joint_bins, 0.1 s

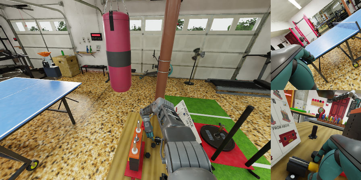R joints -10 82 -54 48 -31 99 33, 65 -634 32, -37 31 -88, 7 95 31, 19, tips 15 23 124, 15 70 125, 6 43 74, -10 40 66. L joints -10 76 18 137 44 -61 48, 499 341 366, 39 -1 -92, -92 0 -39, 96, tips 15 12 123, 21 -106 124, 4 -106 125, -13 -107 122. Torso joints 374. Base. Head -85 30. Camera 168 -90 804, 7 -86 -50, -100 -9 0

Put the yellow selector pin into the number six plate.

128 128 128 128 128 128 128 28 128 128 128 128 128 128 128 128 128 128 128 128 128 128 128 128 128 128 128 255 128 128 128 128 128 128 128 128 128 128 128 128 128 128 128 128 128 128
